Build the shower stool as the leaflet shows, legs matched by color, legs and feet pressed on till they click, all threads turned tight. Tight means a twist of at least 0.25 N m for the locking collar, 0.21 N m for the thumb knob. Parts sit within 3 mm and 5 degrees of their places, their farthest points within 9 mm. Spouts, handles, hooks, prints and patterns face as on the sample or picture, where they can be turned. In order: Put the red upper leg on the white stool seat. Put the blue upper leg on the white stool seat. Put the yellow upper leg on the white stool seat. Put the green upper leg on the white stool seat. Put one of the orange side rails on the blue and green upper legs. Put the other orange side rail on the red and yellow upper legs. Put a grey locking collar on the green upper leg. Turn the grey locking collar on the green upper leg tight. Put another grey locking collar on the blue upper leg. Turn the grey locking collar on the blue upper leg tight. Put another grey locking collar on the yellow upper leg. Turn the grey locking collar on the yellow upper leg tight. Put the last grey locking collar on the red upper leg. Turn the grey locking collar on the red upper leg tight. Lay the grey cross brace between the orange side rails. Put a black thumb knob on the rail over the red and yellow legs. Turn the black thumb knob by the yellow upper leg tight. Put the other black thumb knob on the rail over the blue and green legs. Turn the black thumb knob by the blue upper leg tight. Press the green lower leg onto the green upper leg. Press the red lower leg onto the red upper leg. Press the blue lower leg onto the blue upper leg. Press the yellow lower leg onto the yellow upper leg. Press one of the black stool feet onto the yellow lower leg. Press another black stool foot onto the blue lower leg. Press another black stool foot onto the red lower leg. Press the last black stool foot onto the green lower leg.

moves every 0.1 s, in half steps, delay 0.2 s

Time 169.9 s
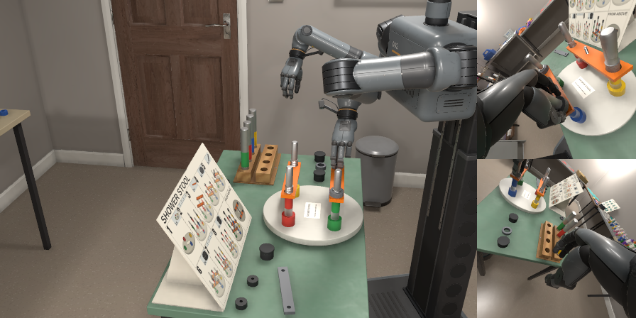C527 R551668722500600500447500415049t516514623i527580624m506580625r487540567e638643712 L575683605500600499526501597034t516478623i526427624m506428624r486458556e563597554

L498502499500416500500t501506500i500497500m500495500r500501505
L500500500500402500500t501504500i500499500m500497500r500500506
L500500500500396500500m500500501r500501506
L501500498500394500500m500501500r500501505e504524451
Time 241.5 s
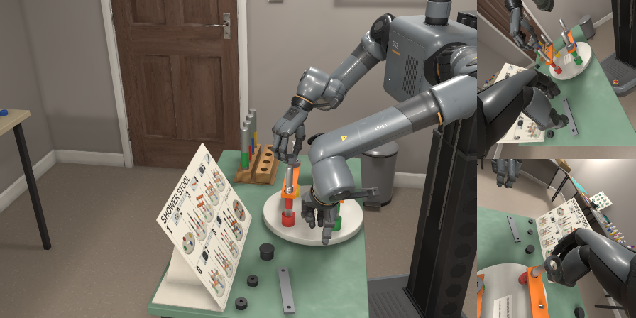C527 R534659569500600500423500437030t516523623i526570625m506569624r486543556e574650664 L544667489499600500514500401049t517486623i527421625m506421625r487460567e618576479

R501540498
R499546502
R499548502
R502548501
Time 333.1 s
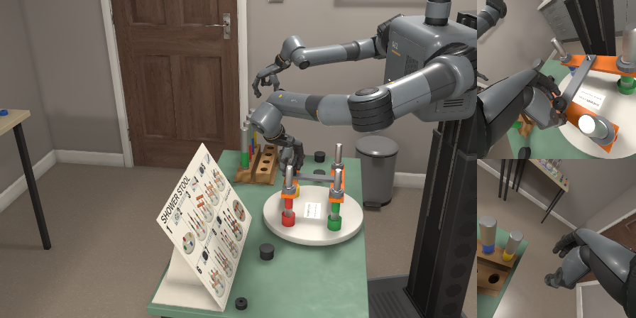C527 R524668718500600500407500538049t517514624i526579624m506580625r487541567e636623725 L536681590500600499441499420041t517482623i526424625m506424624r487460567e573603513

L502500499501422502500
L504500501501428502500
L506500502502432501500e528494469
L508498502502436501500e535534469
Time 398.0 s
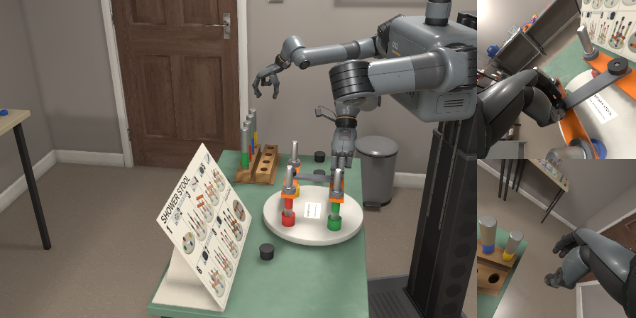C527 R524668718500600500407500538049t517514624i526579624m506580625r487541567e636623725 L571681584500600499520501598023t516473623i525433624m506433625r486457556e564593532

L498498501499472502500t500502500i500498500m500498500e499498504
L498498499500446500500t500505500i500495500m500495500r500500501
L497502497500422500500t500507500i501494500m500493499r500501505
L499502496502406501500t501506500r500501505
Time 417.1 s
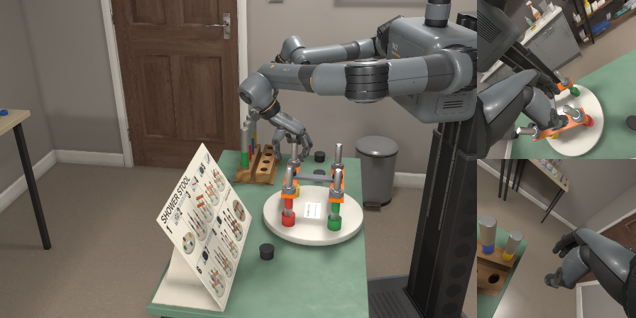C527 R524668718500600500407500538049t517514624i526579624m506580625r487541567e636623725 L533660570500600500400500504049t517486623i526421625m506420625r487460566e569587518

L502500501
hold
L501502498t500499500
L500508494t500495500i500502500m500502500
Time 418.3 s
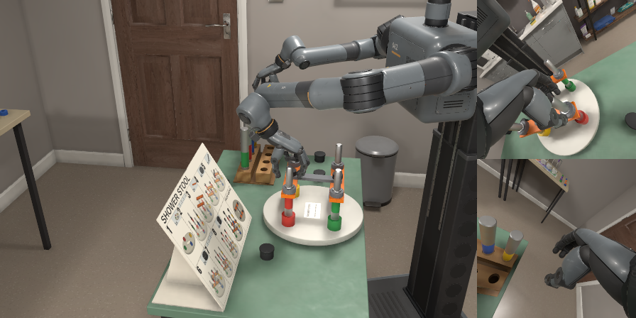C527 R524668718500600500407500538049t517514624i526579624m506580625r487541567e636623725 L532675569500600500400500502045t517484623i526422625m506422625r487460566e568594520

L500528500
L500522500
L500516500
L500508500
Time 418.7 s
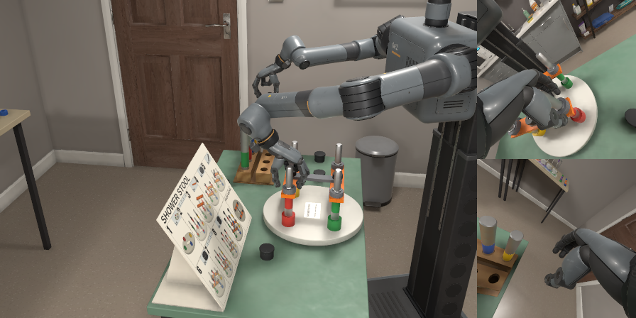C527 R524668718500600500407500538049t517514624i526579624m506580625r487541567e636623725 L533682569500600500400500503046t517484623i526422624m506422625r487460566e568599521

hold
hold
Lt500497500i500502500m500503500
L500500500500504500500t500492500i499508500m500509500
L500500500500510500500t500499500i500502500m500502500
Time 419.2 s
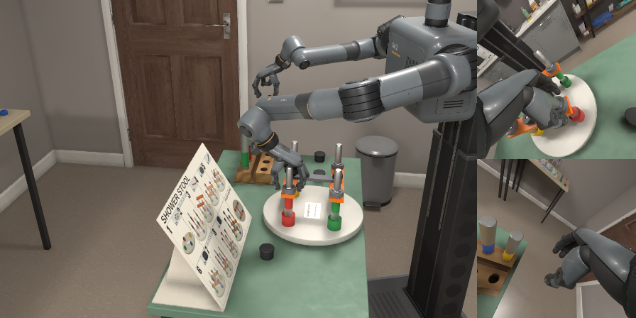C527 R524668718500600500407500538049t517514624i526579624m506580625r487541567e636623725 L533684569499600500400499503046t517484623i526422624m506422625r487460566e568600521

L500500500500516500500t501489498i500505499m500504498r500500499
L498500499498522499500t502475493i499511498m500511496r500500497
L498500499498526499500t504461485i499519495m500519493
L498500499500528500500t503465486r500500497
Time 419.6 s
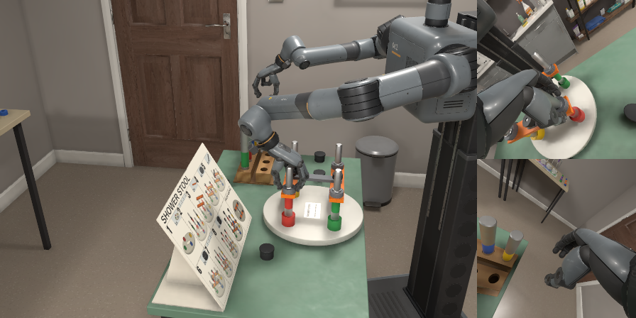C527 R524668718500600500407500538049t517514624i526579624m506580625r487541567e636623725 L533684569500600501401499512033t517477623i526427624m506427624r487460566e568600522

L499500498500530500500t503463484i498521494m500519492r500500497
L499500496500530500500r500500497
L499502496500524500500r500500497
L499502496500518500500t499465485i498520494m500519493r500500497
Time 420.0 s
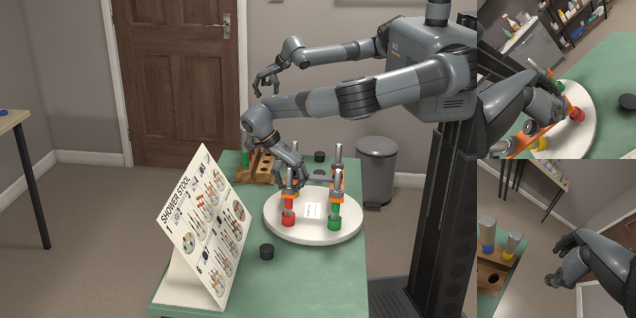C527 R524668718500600500407500538049t517514624i526579624m506580625r487541567e636623725 L532684569500600500405500532029t521474622i526427624m506428624r487460562e567600525

L499502496500514500500t498467486m500518493
L499502498500512500500t497469487i499517495m500517494r500499498
L499502498500512500500t497470488i499515496m500516494
L501502498500512500500t497472489r500499499
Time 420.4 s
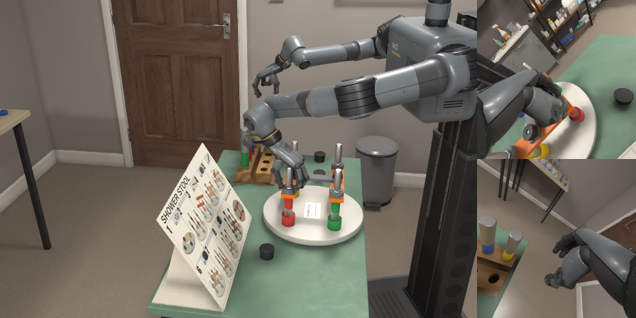C527 R524668718500600500407500538049t517514624i526579624m506580625r487541567e636623725 L532684569500600501409499542028t521473622i526429624m506428624r487460558e567600525

L501502498498512499500t496473490r500499499
L501502498498512499500i499514497m500515495r500499499
L500502500500512500500t495473490i499513497r500499499
L500502500500512500500
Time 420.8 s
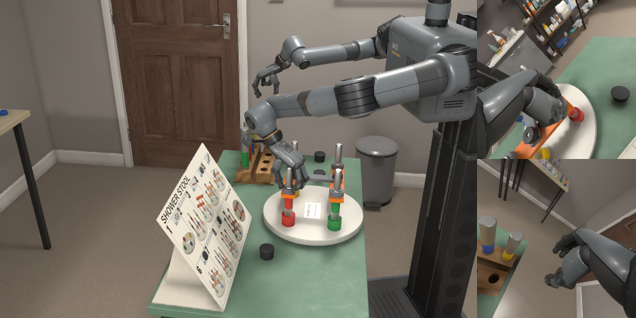C527 R524668718500600500407500538049t517514624i526579624m506580625r487541567e636623725 L532684569500600500413500549027t521473622i526430624m506428623r487458557e567600526

L500500500500514500500t494475491i499512497
L500502500500514500500m500514495
L500502500500512500500t493476491
L502500501500512500500
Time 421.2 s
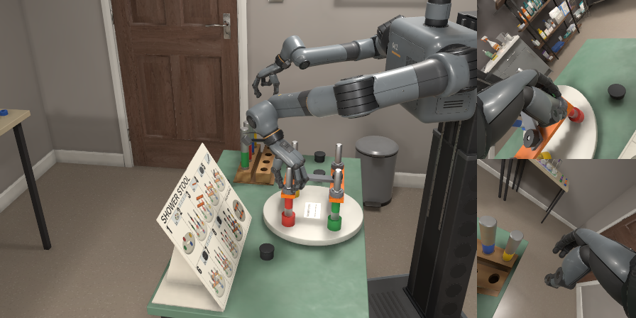C527 R524668718500600500407500538049t517514624i526579624m506580625r487541567e636623725 L532684569499600500417500556027t521473622i526430624m506428624r486457556e566600526

L502500501500514500500t493475491
L500500500501514498500
L502502501501514498500
L502500501500514500500t492475490
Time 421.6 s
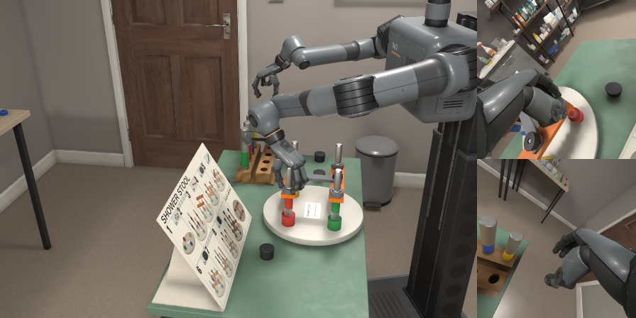C527 R524668718500600500407500538049t517514624i526579624m506580625r487541567e636623725 L532684569499600500421500561026t521472622i526431624m506428623r486457556e566600527

L500500500500498500500
Lt491475490
hold
hold
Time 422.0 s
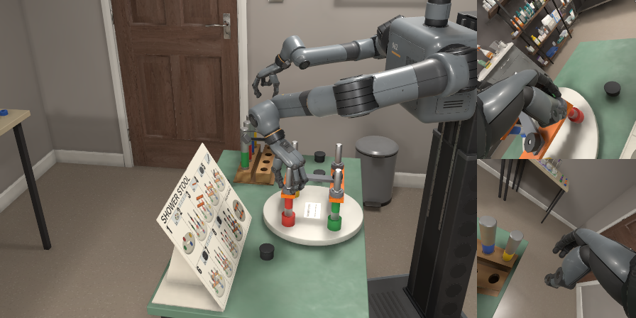C527 R524668718500600500407500538049t517514624i526579624m506580625r487541567e636623725 L532684569500600500421500562026t520472622i526431624m506428624r486457556e566600527

Lt491475491i500511497m500515495
Lt495484495i500507498m500510497
L502498501t498496499i500502500m500503500
Lt500501500i500499500m500499500
L501496502t499501500i500498500m500498500
Lt499501500i500498500m500498500
L500496500t499502500i500498500m500498500
L500492500t498509500i501493500m500494500r500501502
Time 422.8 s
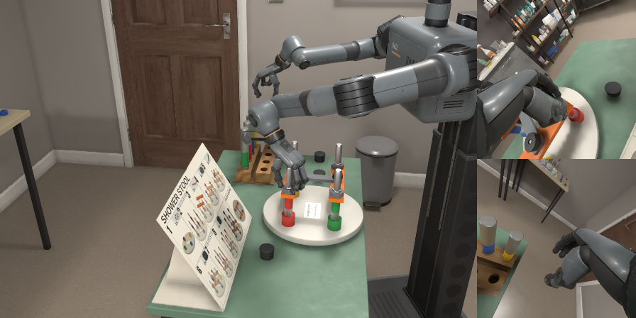C527 R524668718500600500407500538049t517514624i526579624m506580625r487541567e636623725 L532684569500600500422500562031t521475623i526429624m506426624r486457556e566600527

L501476498t497511500i501493500m500494500r500502506
L501456498t497508500m500497500r500502508
L500430500t498504501
Re500500500 L500412500r500500504e503444490
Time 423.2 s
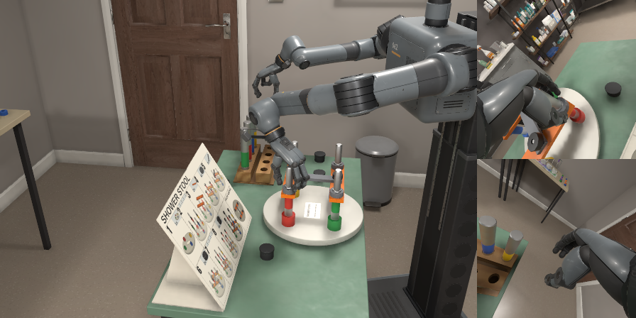C527 R524668718500600500407500538049t517514624i526579624m506580625r487541567e636623725 L532681569500600500422500563044t519482623i526422624m506420624r487459559e566598526

L501404504500498500500e502422499
L503412518500494500500r500500502e501432509
L511436552501484498500
L519466581501474498500
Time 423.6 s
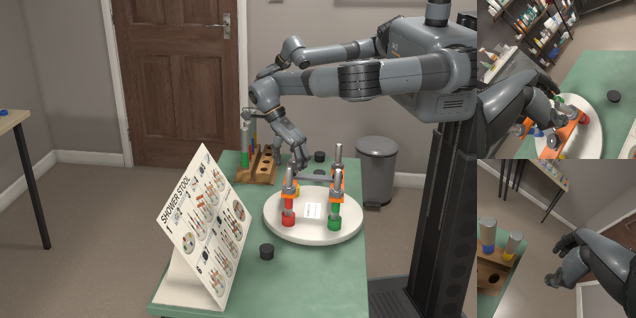C527 R524668718500600500407500538049t517514624i526579624m506580625r487541567e636623725 L532663569499600500422499563049t517486624i527421624m506420624r487460565e567587524

L521488594498470499500
L522502599500468500500e486506560
L522508599502466501500
L522510592500468500500
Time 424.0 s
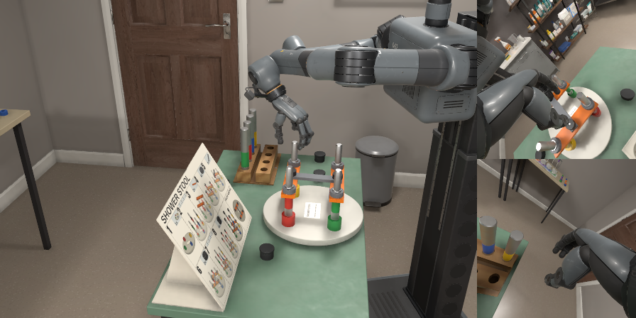C527 R524668718500600500407500538049t517514624i526579624m506580625r487541567e636623725 L536654584500600500413500549049t517486624i527421624m506420624r487460567e565583532

L521518584500472500500
L516526570502476501500e497516543
L510530543502486501500
L506528523502494501500
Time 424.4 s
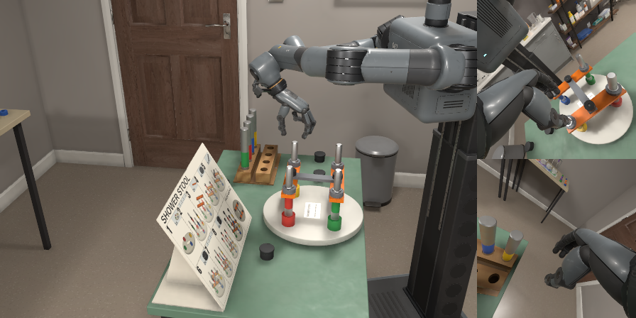C527 R524668718500600500407500538049t517514624i526579624m506580625r487541567e636623725 L540656605500600499404500527049t517486624i527421624m506420624r487460567e563586545

L502516507
hold
L501500498
hold
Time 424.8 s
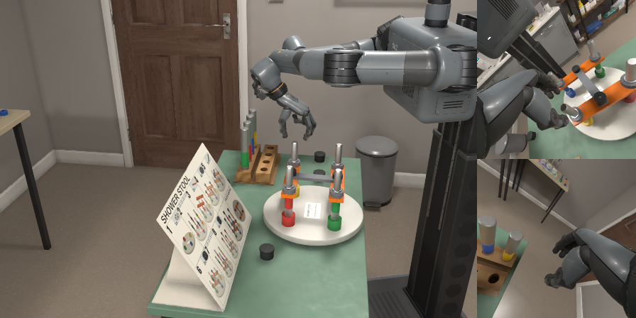C527 R524668718500600500407500538049t517514624i526579624m506580625r487541567e636623725 L542662611500600500402500520049t517486624i527421624m506420624r487460567e562589549

L498504499
L494512498t500494499i500502500m500502500r500500499
L492522498t500498500r500500501
L495532496t500494499i500503500m500503500r500500499
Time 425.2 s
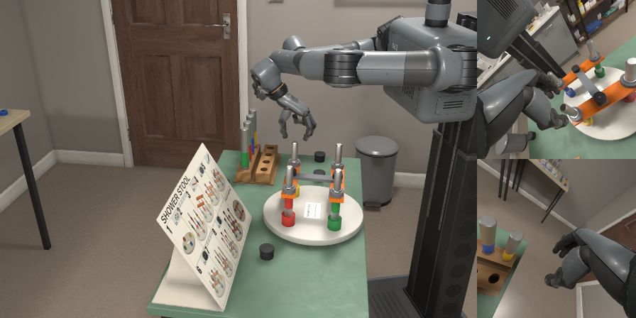C527 R524668718500600500407500538049t517514624i526579624m506580625r487541567e636623725 L542662611500600500402500520049t517486624i527421624m506420624r487460567e562589549

L499540498t500502500i500500501m500501500r500500501
L500544500e501518511
L500546500i500499500
L502544501500500500500
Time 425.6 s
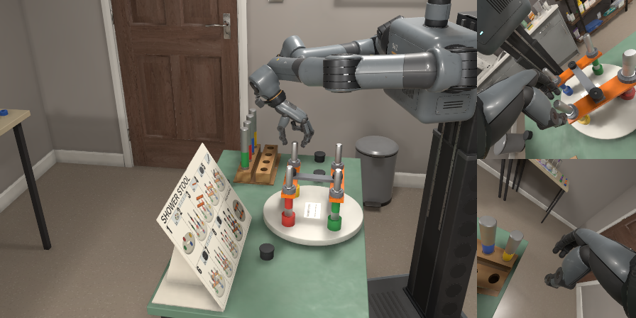C527 R524668718500600500407500538049t517514624i526579624m506580625r487541567e636623725 L541669611500600500402500520042t517482623i526423624m506422624r487460566e562594550

L502542499
L500534500r500500499
L500526500
L500520500
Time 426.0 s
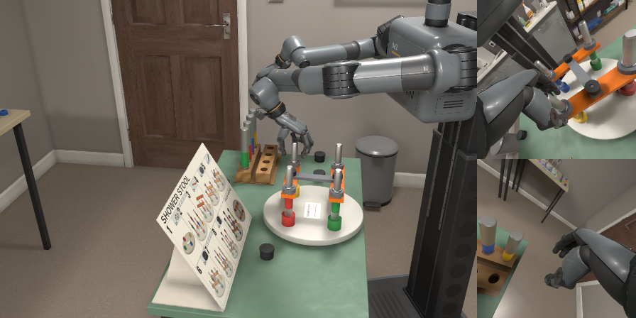C527 R524668718500600500407500538049t517514624i526579624m506580625r487541567e636623725 L541679611500600500402500520046t517485623i526422625m506422624r487460567e563599553

L500516500
L500508500
hold
hold
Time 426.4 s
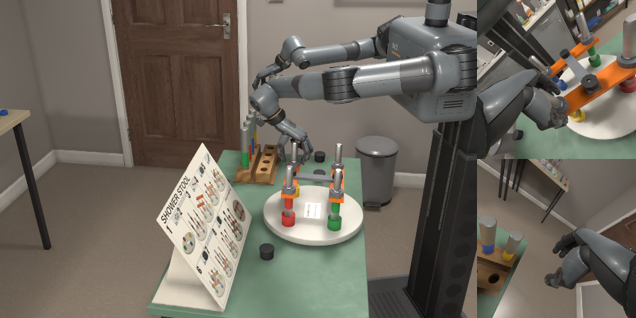C527 R524668718500600500407500538049t517514624i526579624m506580625r487541567e636623725 L541683611500600500402500520046t517485623i526422624m506422624r487460566e563602554

L501498498500502500500t500496500i500504500m500503500
L501498498500506500500t500491500i499509500m500509500
L499500498500510500500t500498500i500501500m500501500
L498500499500516500500t501486498i500506499m500506499r500500499
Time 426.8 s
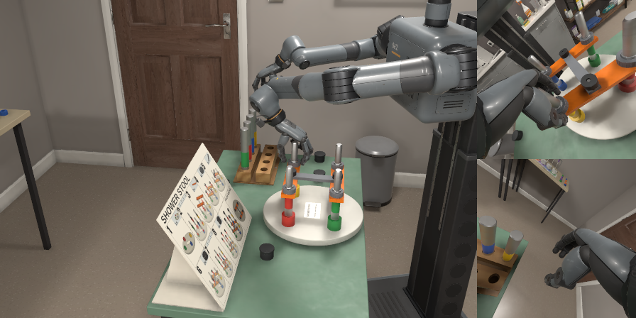C527 R524668718500600500407500538049t517514624i526579624m506580625r487541567e636623725 L541684611500600500402500521042t517483623i526424625m506424624r487460566e563602554

L498500499500522500500t502473492i499512497m500512496r500500497
L498500499500528500500t503469490i499515496m500515495
L499500498500530500500t502470489i499516496m500516494r500500497
L499500498500530500500t502467487i499519495m500517493r500500497
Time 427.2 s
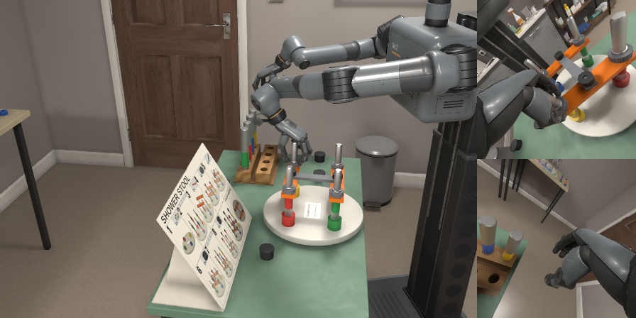C527 R524668718500600500407500538049t517514624i526579624m506580625r487541567e636623725 L540684611500600500406500534031t518475623i526428624m506427624r487460564e564602556

L499502498500532500500t502463484i498521494m500519493r500500497
L497502495498532499500r500500497
L497502495498530499500t500464484r500500497
L495500494500524500500t498465485m500517493
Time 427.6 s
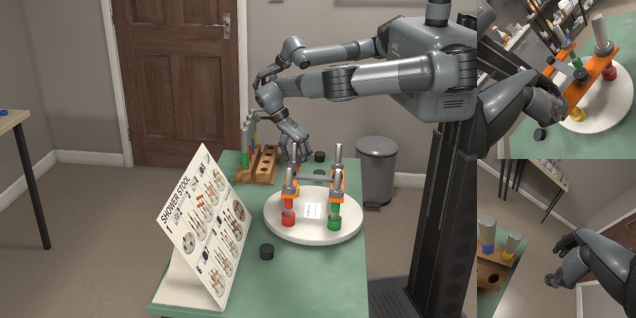C527 R524668718500600500408500538049t517514624i526579624m506580625r487541567e636623725 L541684611500600501416500554029t521474623i526427624m506429624r487460561e564602559

L499500498500498500500t496466486i498521494r500499498
hold
hold
Lr500499499
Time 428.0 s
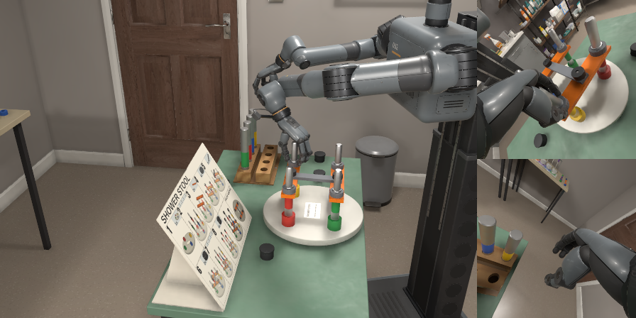C527 R524668718500600500407500538049t517514624i526579624m506580625r487541567e636623725 L541684611500600500419500559029t522474623i526427624m506429624r487459558e564603560

hold
Lt496471489i499518496m500514495r500499499
Lt498487496i500507498m500506498r500500501
L499500498t500501500i500499500m500499500r500501501
L499498498t500501500i500499500
Lt500501500i500499500m500499500
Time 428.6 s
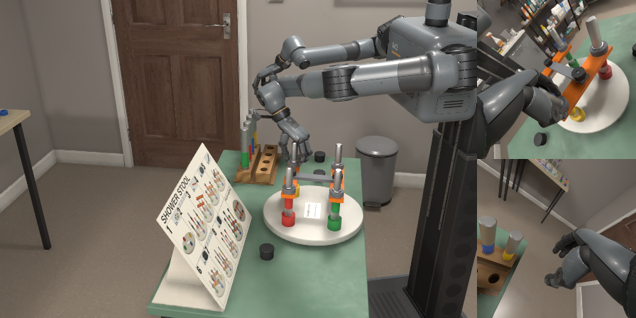C527 R524668718500600500407500538049t517514624i526579624m506580625r487541567e636623725 L541684611500600500419500558030t522474623i526427625m506428624r486458557e564603560

L499498498t500501500i500498500m500498500
L499496498t499504500i500496500m500496500
L500482500t497511500i501493500m500492500r500501504
L500462500t496509500i500496500m500493500r500501505
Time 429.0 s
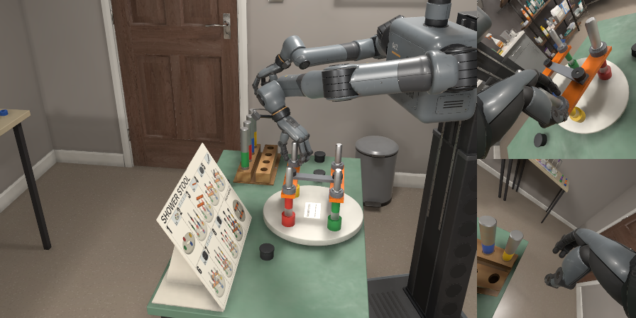C527 R524668718500600500407500538049t517514624i526579624m506580625r487541567e636623725 L541683611501600500419500559036t522477623i526424625m506425624r487459558e564603560

L500434500i500499500m500497500r500501506e495460484
L500412500t498501500i500502500m500501500r500500505e494446486
Re502498501 L506400500501498498500t498500501e496444480
L518402497501494498500i500501500r500500502e498432479
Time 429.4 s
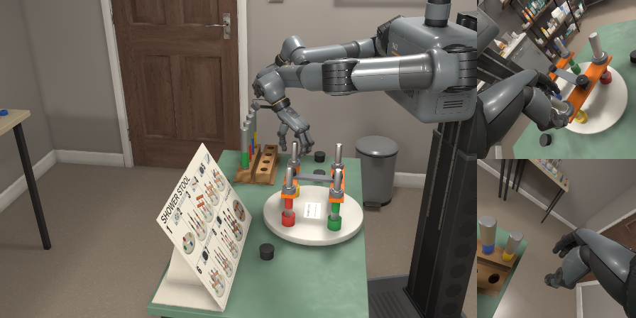C527 R524668718500600500407500538049t517514624i526579624m506580625r487541567e636623725 L540673611500600500420500559050t518486623i527419625m506418624r487460563e563598558

L547432489500484500500e501432463
L579470480498472499500r500500501e502454444
L597496475499464498500e504478432
L601510476501462498500e505496428
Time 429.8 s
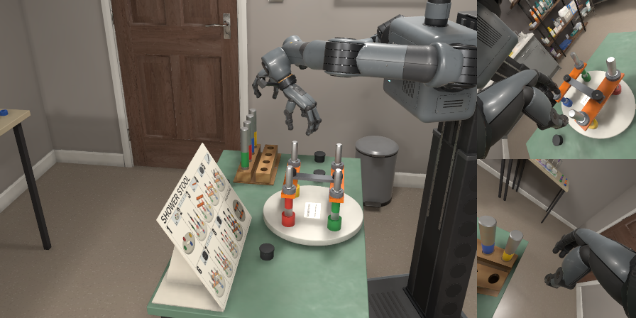C527 R524668718500600500407500538049t517514624i526579624m506580625r487541567e636623725 L548655610500600501415500553049t517486624i527421625m506420624r487460566e563584552

L594522479501464498500e506512433
L583528481499468498500e507510450
L560534487499478498500
L536536492501488498500
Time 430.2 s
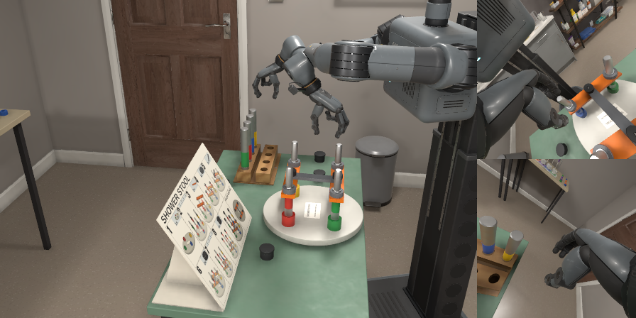C527 R524668718500600500407500538049t517514624i526579624m506580625r487541567e636623725 L568658605500600500404500528049t517486624i527421625m506420624r487460567e564581537

L516526496501494498500
hold
hold
hold
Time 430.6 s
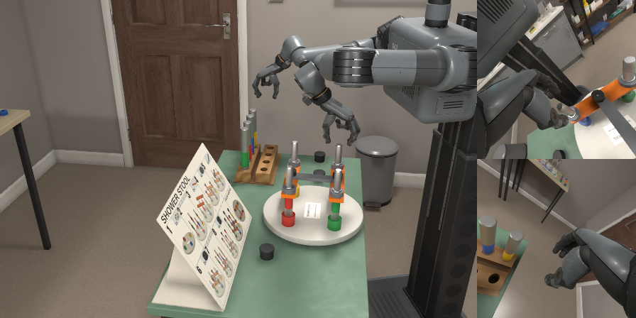C527 R524668718500600500407500538049t517514624i526579624m506580625r487541567e636623725 L575664604500600500402501520049t517486624i527421625m506420624r487460567e565584532

L499510502t500499500i500501500m500501500
L499520504501500502500t500497500
L499532502t500492499i500504500m500503500r500500498
L500538500t500498500i500501500m500501500r500500499
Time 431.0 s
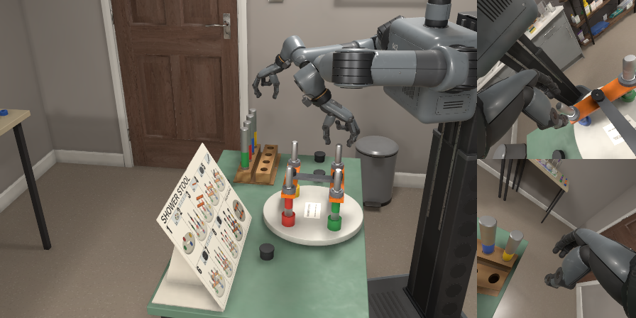C527 R524668718500600500407500538049t517514624i526579624m506580625r487541567e636623725 L575665604500600500402500520048t517485624i526421625m506420624r487460567e565584533

L498540499t500502500r500500501e497516511
L500540500r500500501
L500540500
L501538498
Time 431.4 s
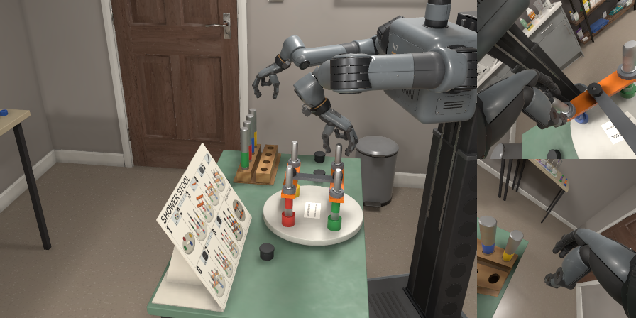C527 R524668718500600500407500538049t517514624i526579624m506580625r487541567e636623725 L575673604500600500402500520044t517483624i526423625m506422624r487460566e564588534

L500530500
L502524501
L500518500
L500514500
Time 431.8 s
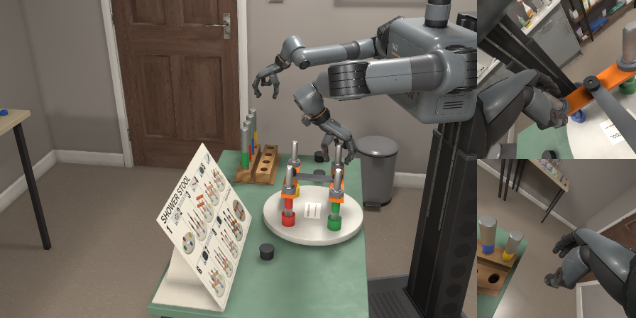C527 R524668718500600500407500538049t517514624i526579624m506580625r487541567e636623725 L575681604500600500402500520046t517484624i526422625m506422624r487460567e564593536

L501510498
L501504498
hold
hold
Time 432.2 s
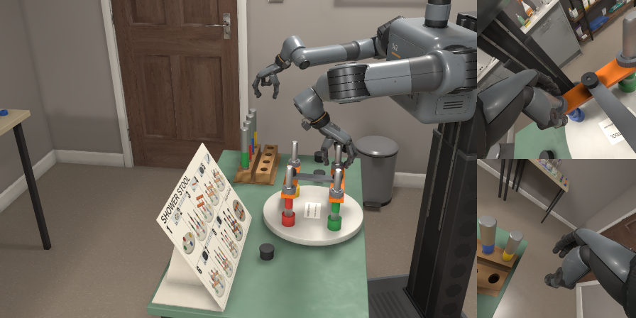C527 R524668718500600500407500538049t517514624i526579624m506580625r487541567e636623725 L575684604500600500402500520046t517484624i526422625m506422624r487460567e564595536

L500498500500504500500t500494500i499505500m500505500
L500496500500508500500t500489500i499511500m500511500
L500496500500512500500t500496500i500502500m500501500
L500498500500518500500t501484496i500506498m500506498r500500498
L498500499500524500500t503469489i499514496m500514495r500500497
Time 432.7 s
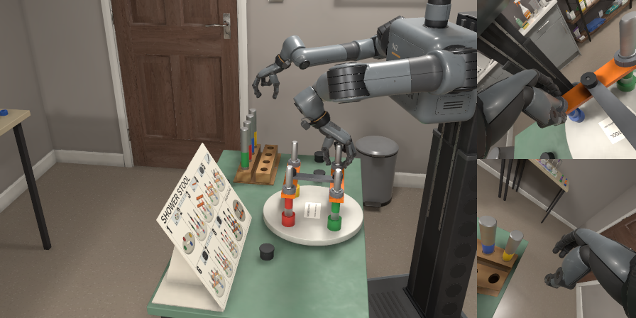C527 R524668718500600500407500538049t517514624i526579624m506580625r487541567e636623725 L575683604500600500403500524034t517478624i526428625m506427625r487460567e563595537

L498500499500528500500t505460482i498521494m500520492r500500497
L501500498498532499500t504462483i498521494m500520492r500500497
L499500496498534499500t503461482i498525492m500522491r500500497
L499502496500534500500r500500497
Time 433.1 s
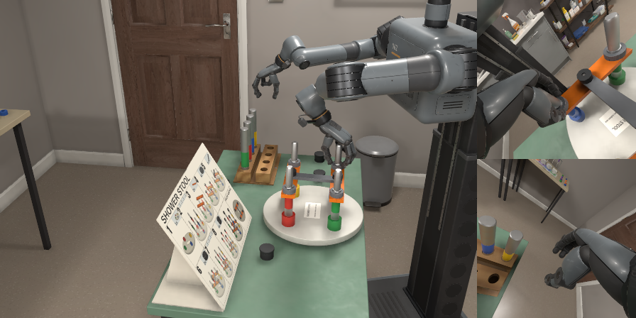C527 R524668718500600500407500538049t517514624i526579624m506580625r487541567e636623725 L575683604500600501409500541029t519473623i526427624m506427624r487460563e563595540

L497502495500534500500t500463484i498524493m500520493r500500497
L495502494498530499500t498466485i498523493m500518493
L495504494498520499500t500470488i498519495m500515494r500499497
L495508496500514500500t501476490i499512497m500512496
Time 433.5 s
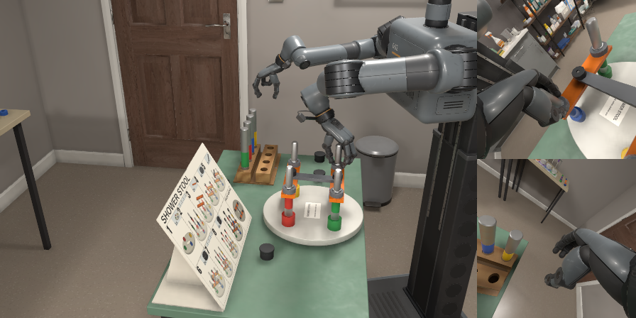C527 R524668718500600500407500538049t517514624i526579624m506580625r487541567e636623725 L575682605500600500421500561021t520468622i525432624m506430624r487460560e563595544

L495506496500514500500t500480493i499509498m500510497
L495504496499514502500t499484494i499508498m500508497r500499499
L495502496499514502500t498487496i500506499m500507498
L497502497502518501500t498489497i500504499m500506499r500499499
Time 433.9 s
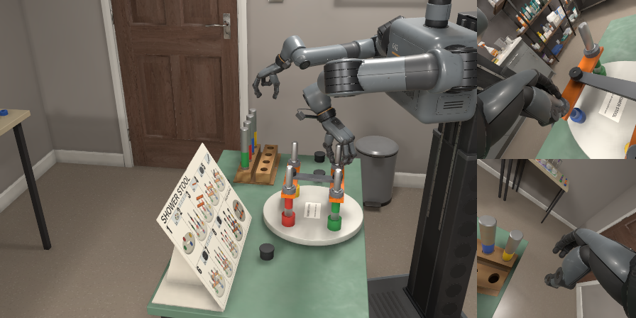C527 R524668718500600500407500538049t517514624i526579624m506580625r487541567e636623725 L575682604501600500427501568020t520469622i525433624m506431623r487459557e563595546

L497502497502526501500t498491497i500503499m500505499
L498502499500530500500
L498502499500532500500t498492498i500501500
L500502500499534502500t498489497i500502500m500506498
